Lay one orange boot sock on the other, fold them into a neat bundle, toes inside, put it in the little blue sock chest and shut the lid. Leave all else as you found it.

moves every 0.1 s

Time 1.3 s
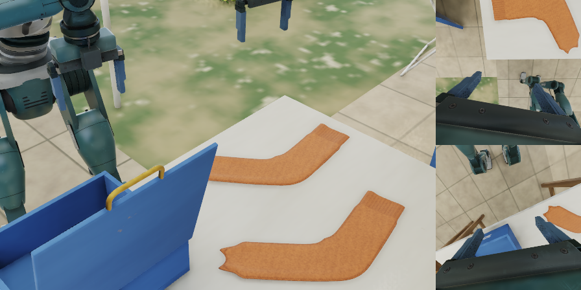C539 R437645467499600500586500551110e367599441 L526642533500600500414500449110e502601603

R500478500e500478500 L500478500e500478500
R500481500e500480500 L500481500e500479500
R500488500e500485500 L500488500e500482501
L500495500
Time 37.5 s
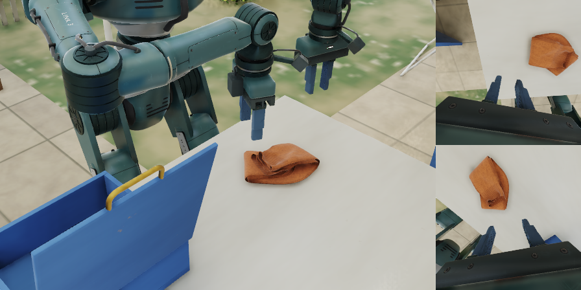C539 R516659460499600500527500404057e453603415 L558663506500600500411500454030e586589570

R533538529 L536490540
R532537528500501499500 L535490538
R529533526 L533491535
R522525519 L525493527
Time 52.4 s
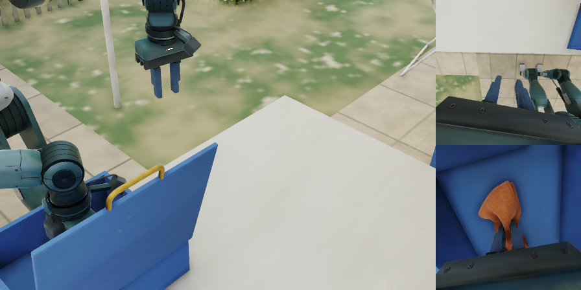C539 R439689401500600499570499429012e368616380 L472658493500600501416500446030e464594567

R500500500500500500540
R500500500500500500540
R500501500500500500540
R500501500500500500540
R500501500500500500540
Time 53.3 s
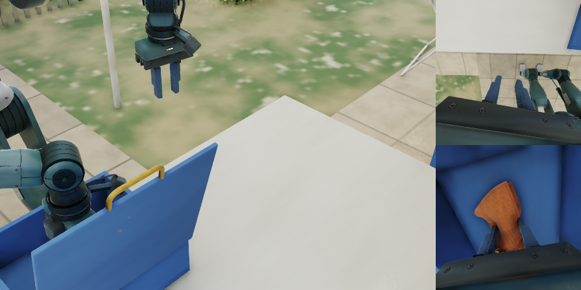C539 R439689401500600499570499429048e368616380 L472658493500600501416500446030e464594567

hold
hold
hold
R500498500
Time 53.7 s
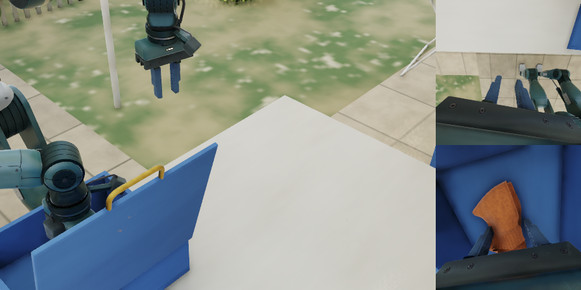C539 R439689401500600499570499429066e368616380 L472658493500600501416500446030e464594567

R500495500501500500500
R500489500
R500481500
R500471500
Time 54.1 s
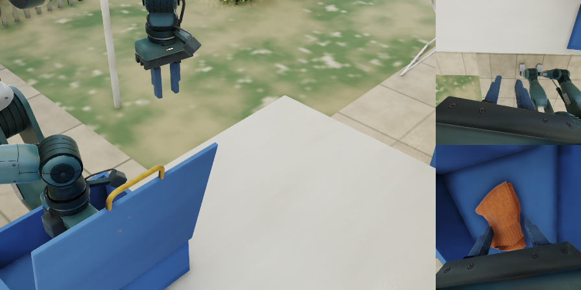C539 R439684401500600500570500429066e368614379 L472658493500600501416500446030e464594567

R501462500
R502456498499500499500
R506451494497500497500
R510450490495500495500
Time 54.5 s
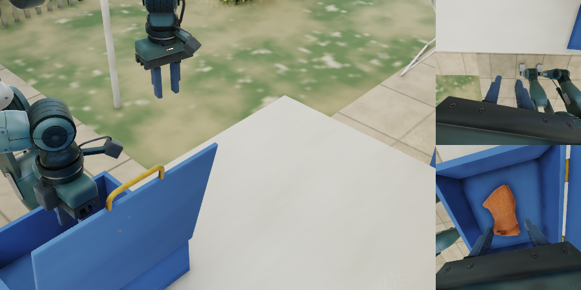C539 R440667400502600498570497429066e368606376 L472658493500600501416500446030e464594567

R514449486493500493500
R516451484492500492500
R518450482491500491500
R518450481491500491500
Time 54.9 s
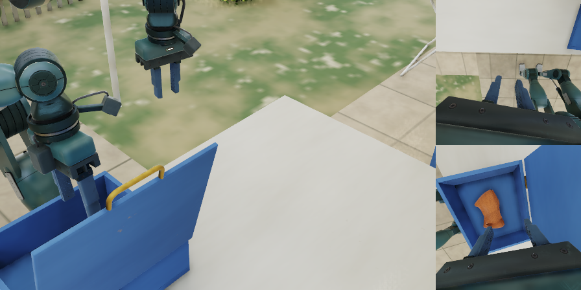C539 R446646393513598487569481430066e368594375 L472658493500600501416500446030e464594567

R518450482491500491500
R518449482491500491460
R518450483491500491460
R518449482491500491460
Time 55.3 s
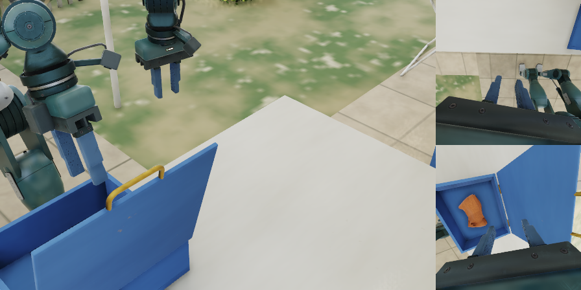C539 R454624385526593474565464433051e368583377 L472658493500600501416500446030e464594567

R518449482491500491468
R518450482491500490500
R519453482491500490500
R519462481491500491500
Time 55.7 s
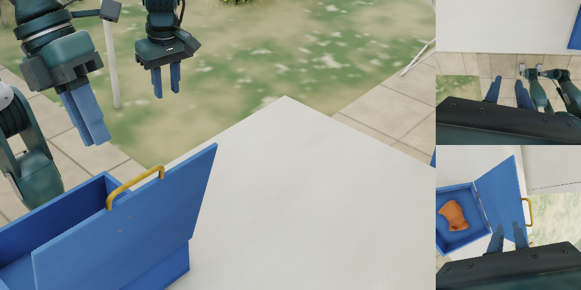C539 R461604378537585463559447439019e369574380 L472658493500600501416500446030e464594567

R519478480491500491500
R518495482492500492500
R515506486494500495500
R510509491497500497500
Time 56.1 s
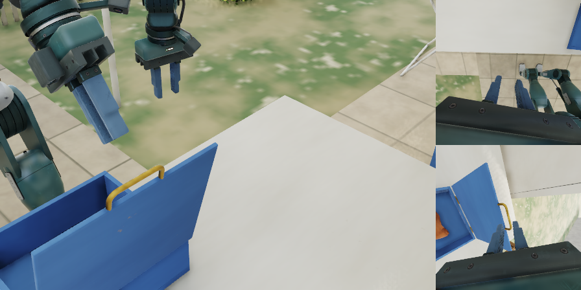C539 R469599370546576454553435446019e371573382 L472658493500600501416500446030e464594567

hold
hold
hold
R501503498499500500500
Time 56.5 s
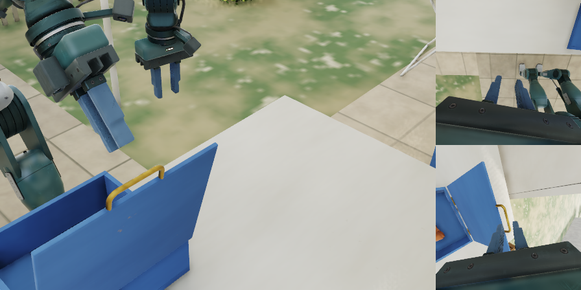C539 R470601369547575453552434446019e371574381 L472658493500600501416500446030e464594567

R502507496
R504512493499500499500
R506514491
R508515490
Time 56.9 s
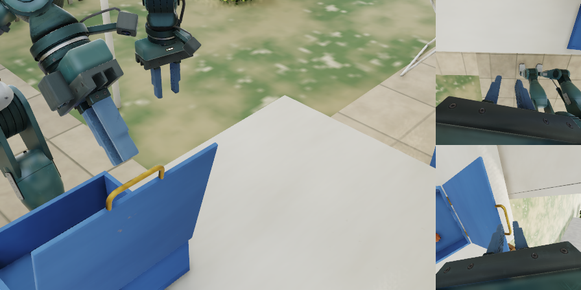C539 R471605367547574452552433447019e372576381 L472658493500600501416500446030e464594567

R508515491
R508514492
R508512493
R506509495
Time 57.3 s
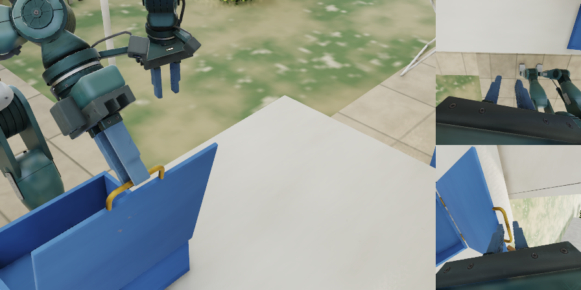C539 R474611363547574452552433447019e374580382 L472658493500600501416500446030e464594567

R504506496
hold
hold
R501502499500500500496
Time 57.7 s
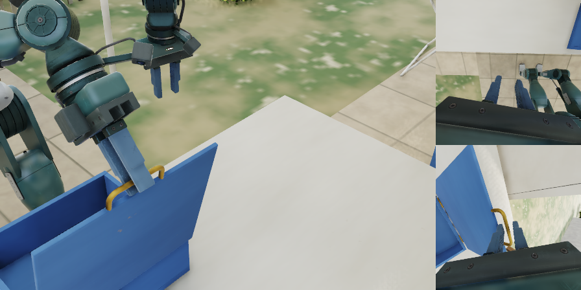C539 R475612362547574452552433447019e375580383 L472658493500600501416500446030e464594567

hold
R501502499500500500496
hold
R499499500500500500497
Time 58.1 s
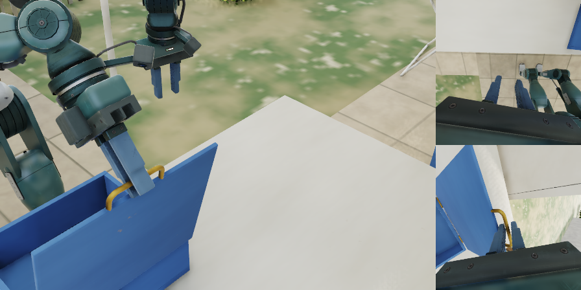C539 R476612362547574452552433447013e375581383 L472658493500600501416500446030e464594567

hold
R500500500500500500497
R500500500
hold
hold
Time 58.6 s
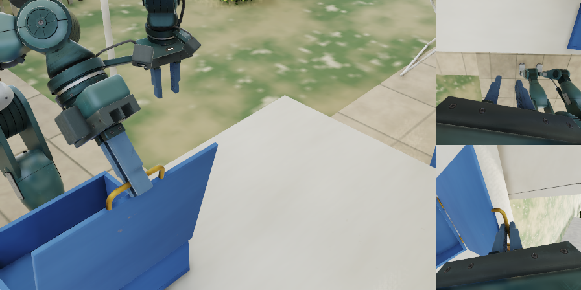C539 R475612362547574452552433447007e375581383 L472658493500600501416500446030e464594567

R501499500499500500497
hold
hold
R497498503500499501500
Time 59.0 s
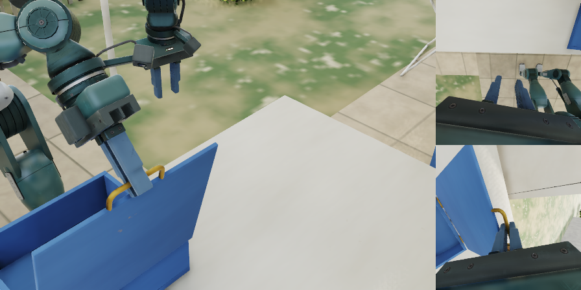C539 R475612362547574452551433447006e375580383 L472658493500600501416500446030e464594567

R493497507
R485496515500498502500
R478495522501498502500
R471496529502499503500
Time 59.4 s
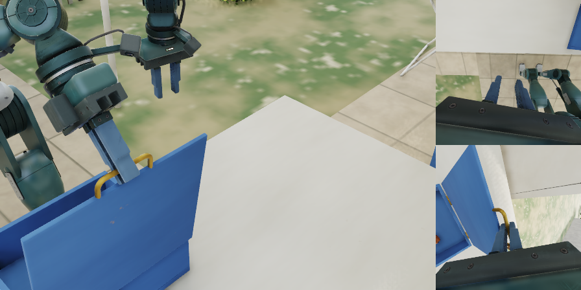C539 R470610368547575453553434447007e370579379 L472658493500600501416500446030e464594567

R467499533502499504500
R463503535502499504500
R462506537502499504500
R462511536502499505500
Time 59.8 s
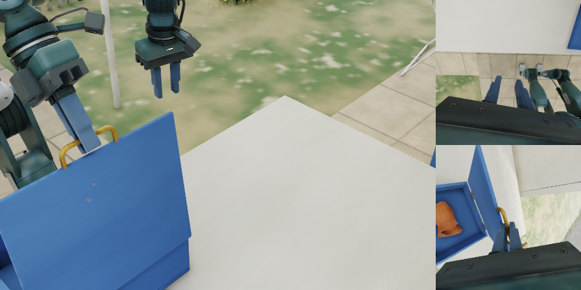C539 R456610382545578456555437445007e363577374 L472658493499600501416500446030e464594567

R462515536503499505500
R462520535503499505500
R463524534502499505500
R465528532502500505500
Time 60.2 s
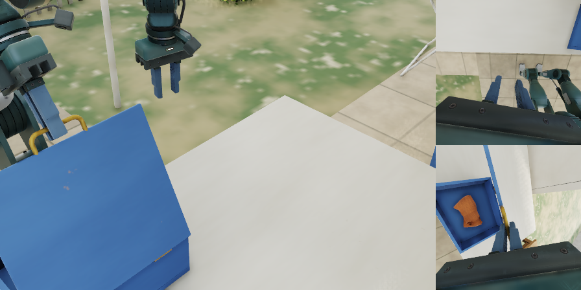C539 R441617397542581459557442443007e359578372 L472658493499600501416500446030e464594567

R467532530502500505500
R469536528503500505500
R470539526503499504500
R473543523503499504500
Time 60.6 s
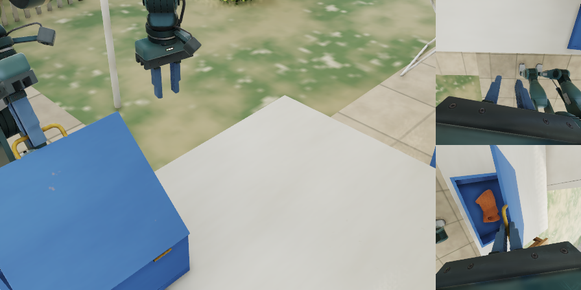C539 R428631410539584463560446440007e360584371 L472658493499600501416500446030e464594567

R475545520502500504500
R478547518502500505500
R481548515502500505500
R485547512503500504500
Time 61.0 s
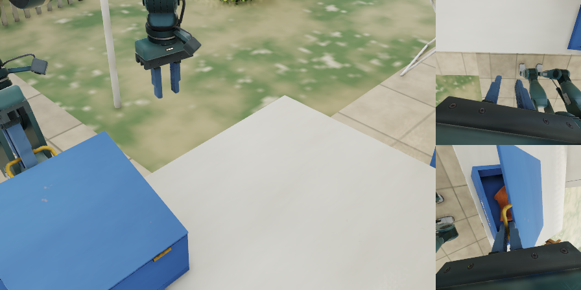C539 R419649418535587466562451439007e363594372 L472658493500600501416500446030e464594567

R488544509502500503500
R491537506502500503500
R494530504
R496523502501501502500
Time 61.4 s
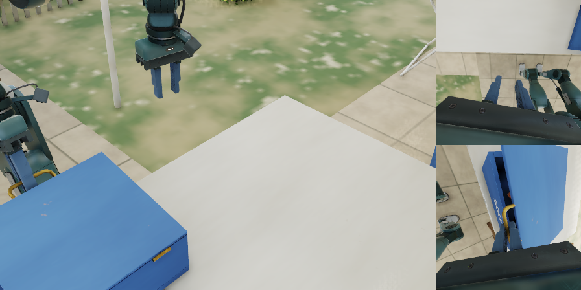C539 R415665422532589468564455438007e363603373 L472658493500600501416500446030e464594567

R497518501
R498514500
R498511500501500501500
R499509500
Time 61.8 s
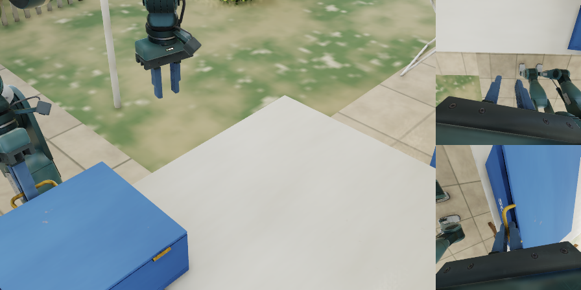C539 R415671422531590469564456437007e363607374 L472658493500600501416500446030e464594567

R499509499
R499508499501501501500
R499507499
R499506499
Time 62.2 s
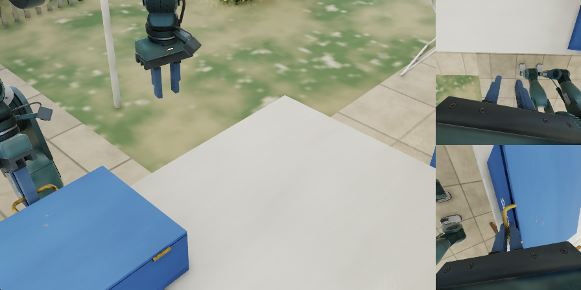C539 R414674423531590470565457437006e363608374 L472658493500600501416500446030e464594567

hold
R499502499
hold
hold
R500500500500500500500
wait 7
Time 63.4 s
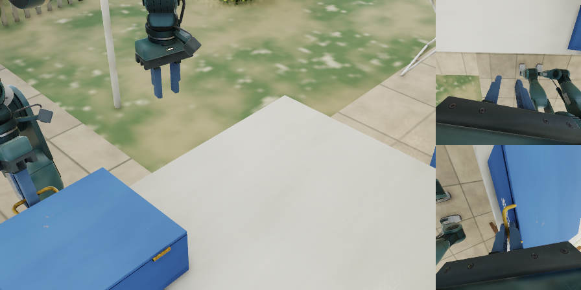C539 R414674423531590470565457437006e363609374 L472658493500600501416500446030e464594567

R500500500500500500509
hold
hold
hold
R500499500
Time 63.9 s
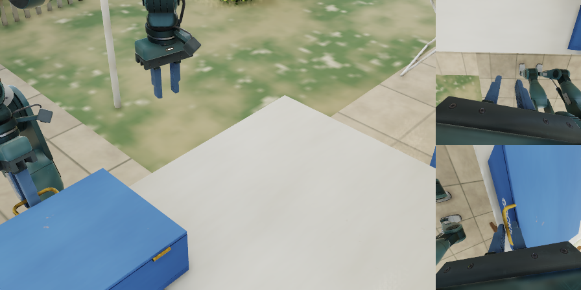C539 R414675423531590470565457437015e363609374 L472658493500600501416500446030e464594567

R499497501500501500500
R498494502500501501503
R496488505501501501500
R495482508501501501516
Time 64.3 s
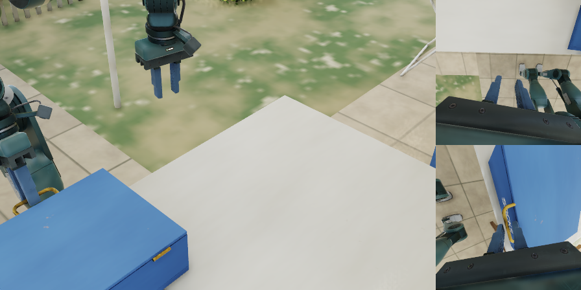C539 R413672424530591470564458436018e363608374 L472658493500600501416500446030e464594567

R493475510503501503500
R492471510505500506525
R493469508509500509500
R493468507511500511517
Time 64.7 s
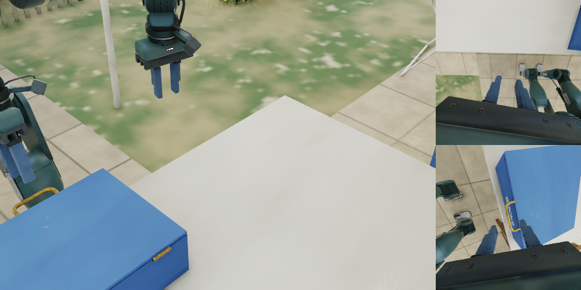C539 R411660428522595477567468433052e364603373 L472658493500600501416500446030e464594567

R494469506512500512500
R495472506512500512500
R496479504509500510500
R497486502506500506500
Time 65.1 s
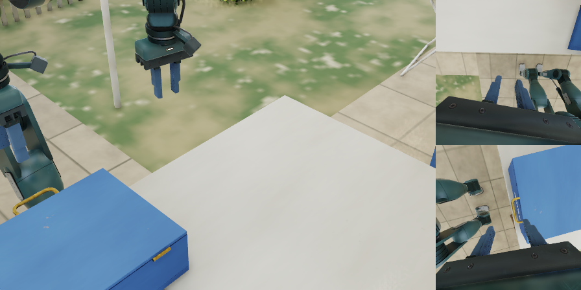C539 R408649430507599493570490430060e362599372 L472658493500600501416500446030e464594567

R498493501
hold
hold
hold
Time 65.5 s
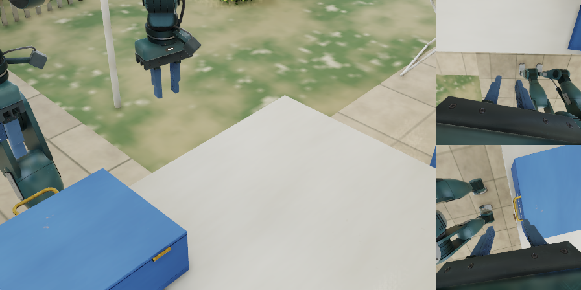C539 R408647430505600495570493429060e362598371 L472658493500600501416500446030e464594567

hold
hold
hold
hold
